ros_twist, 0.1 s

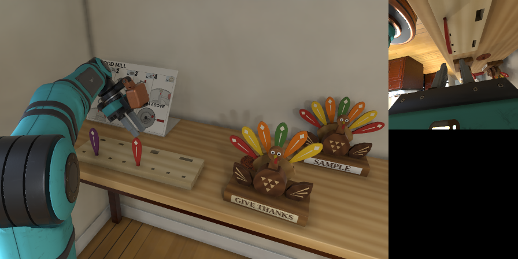R 606 249 172, 10 -63 -77, 99 15 0, 30. Camera -8 -260 606, 79 39 -48, 46 -89 4

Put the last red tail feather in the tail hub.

twist: {linear: {x: 0.001, y: -0.001, z: -0.042}, angular: {x: 0.00, y: 0.00, z: 0.00}}
gripper: {position: 0.030}
